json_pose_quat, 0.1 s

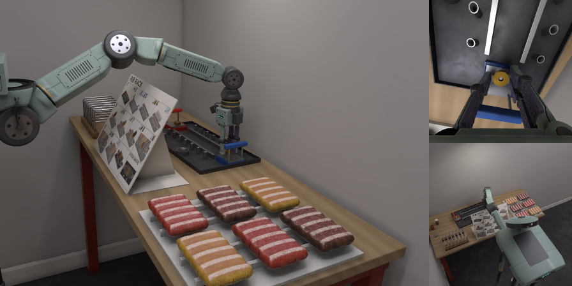R 873 -28 39, 0 0 -100, 94 33 0, 35. Base. Camera 272 -1135 505, 42 84 -34, 90 -43 5
{"arm": {"position": [0.873, -0.028, 0.039], "rotation": [0.000, -0.578, -0.816, 0.001], "gripper": 0.035}, "base": [0.000, 0.000, 0.000]}

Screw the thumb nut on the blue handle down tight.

{"arm": {"position": [0.874, -0.029, 0.041], "rotation": [0.000, -0.503, -0.864, 0.001], "gripper": 0.022}}
